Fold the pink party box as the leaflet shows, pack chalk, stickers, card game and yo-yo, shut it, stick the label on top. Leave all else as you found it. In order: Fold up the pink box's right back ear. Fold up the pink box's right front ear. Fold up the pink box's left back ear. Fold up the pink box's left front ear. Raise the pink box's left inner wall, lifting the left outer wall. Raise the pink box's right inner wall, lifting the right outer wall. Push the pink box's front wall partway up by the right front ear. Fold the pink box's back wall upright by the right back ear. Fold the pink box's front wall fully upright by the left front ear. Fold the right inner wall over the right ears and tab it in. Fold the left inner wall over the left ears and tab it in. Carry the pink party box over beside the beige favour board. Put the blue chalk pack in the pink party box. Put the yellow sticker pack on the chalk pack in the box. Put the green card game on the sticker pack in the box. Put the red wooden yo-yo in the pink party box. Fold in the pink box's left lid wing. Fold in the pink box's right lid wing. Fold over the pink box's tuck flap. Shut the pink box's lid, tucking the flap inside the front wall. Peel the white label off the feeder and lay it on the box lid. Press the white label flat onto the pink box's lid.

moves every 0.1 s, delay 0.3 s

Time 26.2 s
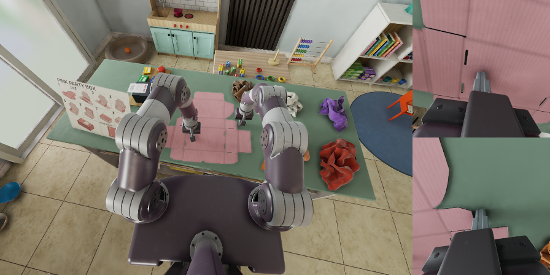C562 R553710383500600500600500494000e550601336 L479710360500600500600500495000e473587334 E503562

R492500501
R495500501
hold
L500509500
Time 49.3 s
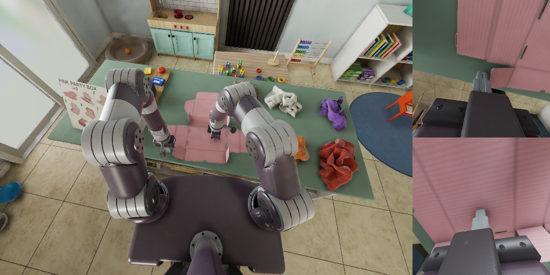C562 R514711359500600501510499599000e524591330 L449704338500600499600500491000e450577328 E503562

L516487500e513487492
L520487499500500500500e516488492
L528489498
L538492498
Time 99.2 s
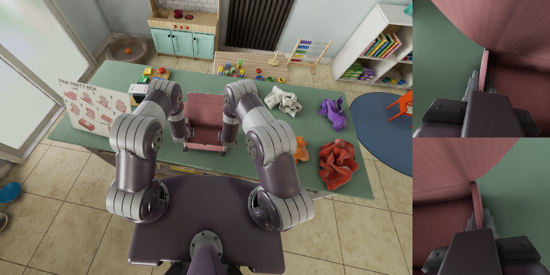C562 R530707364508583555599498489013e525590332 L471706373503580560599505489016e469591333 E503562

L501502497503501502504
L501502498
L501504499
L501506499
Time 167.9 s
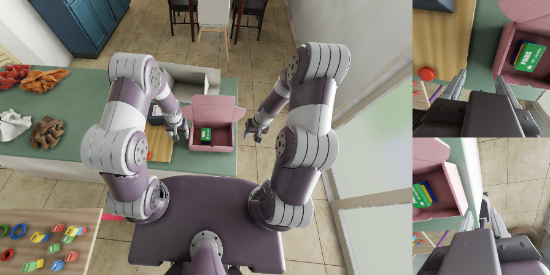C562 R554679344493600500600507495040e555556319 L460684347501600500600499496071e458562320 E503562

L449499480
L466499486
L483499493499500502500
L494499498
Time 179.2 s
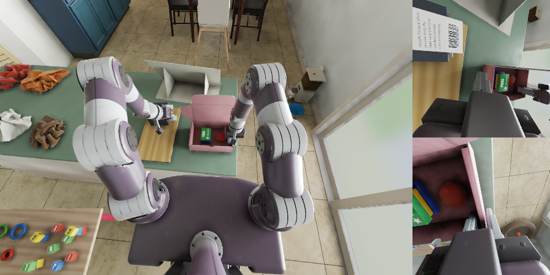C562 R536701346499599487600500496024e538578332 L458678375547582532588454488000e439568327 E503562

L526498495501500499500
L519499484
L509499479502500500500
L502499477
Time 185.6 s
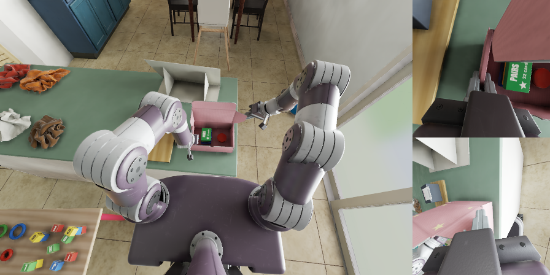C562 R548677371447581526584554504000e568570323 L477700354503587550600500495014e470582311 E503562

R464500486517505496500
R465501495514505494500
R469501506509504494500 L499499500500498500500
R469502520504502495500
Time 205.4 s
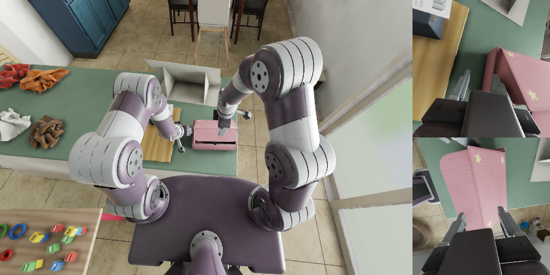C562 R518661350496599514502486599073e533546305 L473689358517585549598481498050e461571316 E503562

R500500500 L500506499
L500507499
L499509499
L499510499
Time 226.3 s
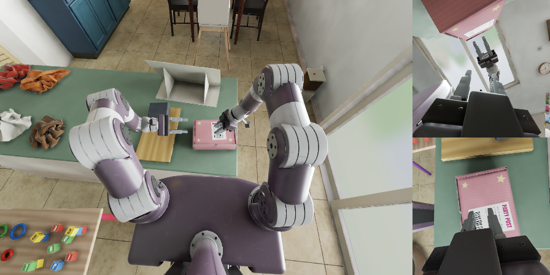C562 R514684357448585499498500600030e545573326 L477662351599512506502442582044e430591323 E503562

R545474478492513494521 L501499498500500500517
R545475479492514493500
R541477480493513493532 L500500500500500500525
R526485487495508496500
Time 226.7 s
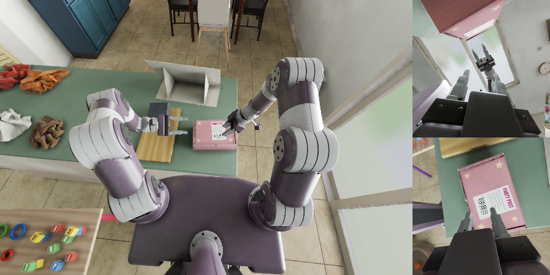C562 R526677352452588500512507599041e552564321 L477662351599512505502442582052e430591323 E503562

hold
L500499499
hold
hold
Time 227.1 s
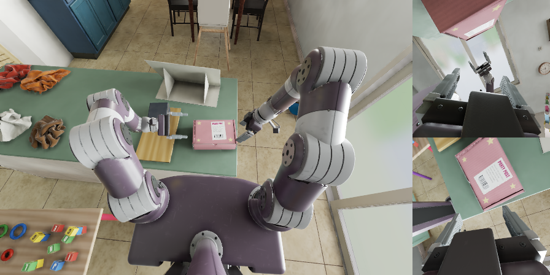C562 R541668344459591500530514595094e558554313 L477662351599512505502442582094e430592323 E503562

R501499498
hold
hold
hold
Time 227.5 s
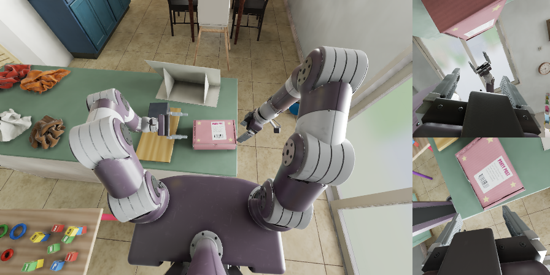C562 R542668344459591499530514594094e559554313 L477662351599512505502442582094e430591323 E503562

hold
hold
hold
hold
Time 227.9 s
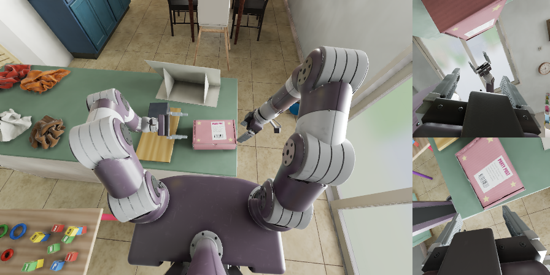C562 R542668344459591499530514594094e559554313 L477662351599512505502442582094e430591323 E503562

hold
hold
hold
hold
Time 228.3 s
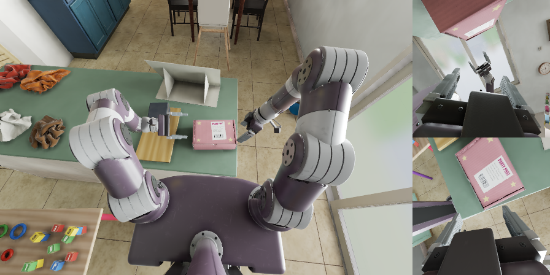C562 R542668344459591499530514594094e559554313 L477662351599512505502442582094e430591323 E503562

done
